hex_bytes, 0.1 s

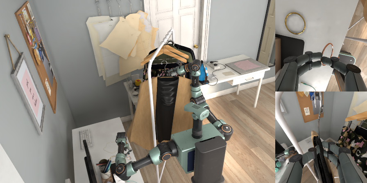R 163 837 1551, -84 41 36, 39 -1 92, 0, tips 0 -7 144, 12 8 147, -12 4 145. L -257 1474 1303, 0 100 0, 89 0 45, 0, tips 0 9 129, 12 -6 130, -12 -6 131. Camera 1545, -5 53 84, 99 10 0

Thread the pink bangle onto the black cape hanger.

800800800800800800FFF800800800800800800800800800800800800800800800FFF800800800800800800800800800
